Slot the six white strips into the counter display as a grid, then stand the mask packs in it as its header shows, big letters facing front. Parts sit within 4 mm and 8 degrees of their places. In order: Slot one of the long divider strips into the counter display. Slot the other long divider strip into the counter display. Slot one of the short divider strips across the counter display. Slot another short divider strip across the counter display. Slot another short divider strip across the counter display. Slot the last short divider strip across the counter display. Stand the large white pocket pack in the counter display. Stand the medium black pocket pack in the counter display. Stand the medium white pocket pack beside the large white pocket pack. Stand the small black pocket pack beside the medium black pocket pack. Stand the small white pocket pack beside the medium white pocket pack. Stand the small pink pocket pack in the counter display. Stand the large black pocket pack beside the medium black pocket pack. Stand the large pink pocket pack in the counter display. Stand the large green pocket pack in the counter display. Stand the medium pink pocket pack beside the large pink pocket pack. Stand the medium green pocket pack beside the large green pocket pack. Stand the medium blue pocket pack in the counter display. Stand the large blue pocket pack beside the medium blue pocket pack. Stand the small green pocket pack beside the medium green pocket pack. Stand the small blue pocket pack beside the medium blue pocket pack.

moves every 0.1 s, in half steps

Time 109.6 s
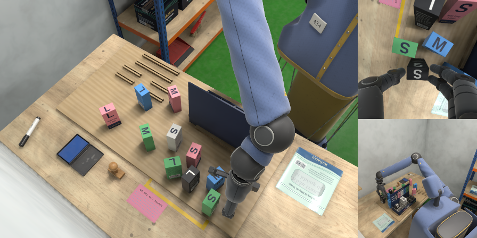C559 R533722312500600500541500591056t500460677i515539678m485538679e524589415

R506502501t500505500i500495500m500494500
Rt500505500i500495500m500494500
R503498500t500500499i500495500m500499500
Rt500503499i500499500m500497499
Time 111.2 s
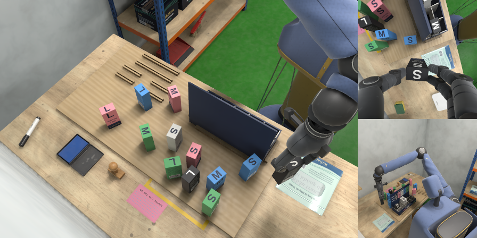C559 R572684327499600499591501542049t500463676i515535678m485534678e530572427

R558430592502566499500e473480554
R541440602502566499500e467478566
R521458615503566498500e471466586
R504478623503566498500e461476593
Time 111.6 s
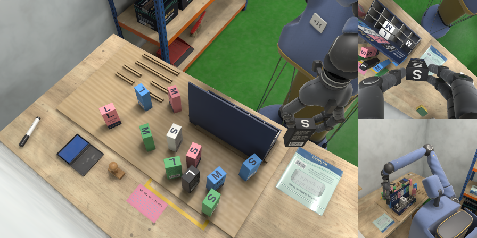C559 R578673351499600499600501493049t500463676i515535678m485534678e524566443

R489508623503562498500e436508585
R476540610503556498500e424534569
R474572581503550498500e429550535
R481596550502542499500e438560502
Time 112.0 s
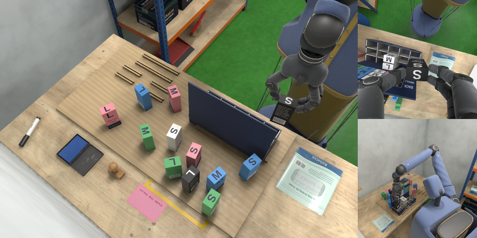C559 R573684372499600499589500454049t500463676i515535678m485534678e510570457

R493598523503530500500e456560479
R502586506503520500500e471550469
R504562502502510499500
R502538503
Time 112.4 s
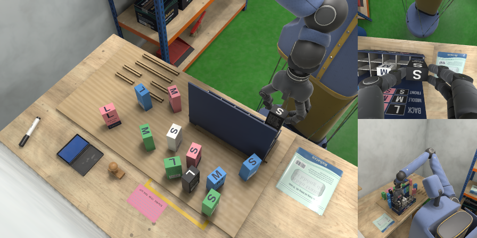C559 R572701374500600500582500442049t500463676i515535678m485534678e503581452

R502516503
R503502500
hold
hold
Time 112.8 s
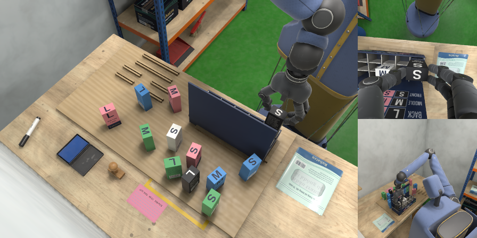C559 R572703374500600500582500443049t500463676i515535678m485534678e502583451

R500506500
R498514501
R501518502
R503522500
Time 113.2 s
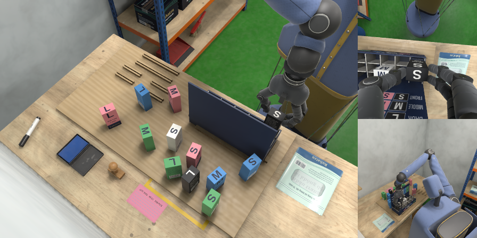C559 R572706374500600500582500443049t500463676i515535678m485534678e501585450

R504528499
R504534499
R503544500e489526483
R503550500e489528483
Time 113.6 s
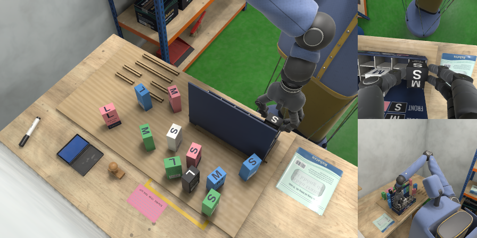C559 R572715374500600500582500443049t500463676i515535678m485534678e500589446

R503540500
R503526500
R503510500
hold
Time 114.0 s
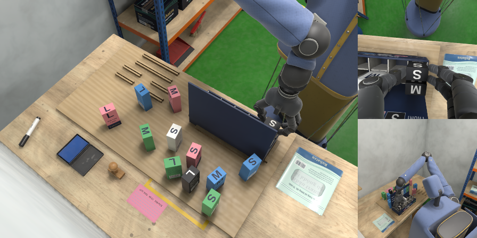C559 R572721374500600500582500443049t500463676i515535678m485534678e498593443

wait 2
Rt500504499i500497499m500497499
Rt500499500i500499500m500499500
Rt500498500i500502500m500501500
Rt500497500i500503500m500503500
Rt500497500i500505500m500504500
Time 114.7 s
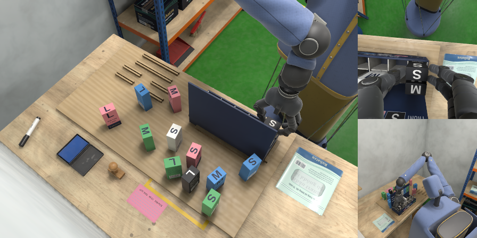C559 R572720374500600500582500443054t500460676i515537678m485536678e498593443

Rt500497500m500504500
Rt500498500m500504500
hold
Ri500501500
R503496500
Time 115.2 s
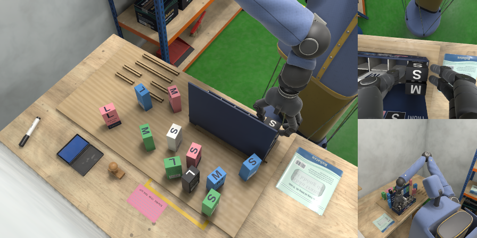C559 R572720374500600500582500443060t500458676i515540678m485540678e498593443

R503484500500496500500
R504464499500492500500
R499434498500486500500t500497500i500503500m500503500
R493404498500478500500e515442549
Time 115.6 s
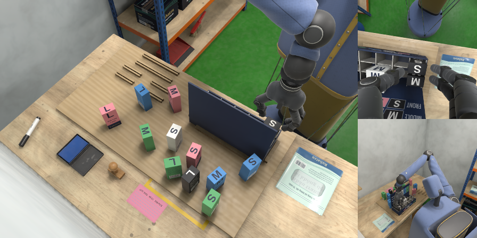C559 R571710374500600500587500450063t500457676i515542678m485542678e499589447

R480386500500470500500e520432565
R464384500500462500500e518438572
R445392497500458500500
R425402495501454502500
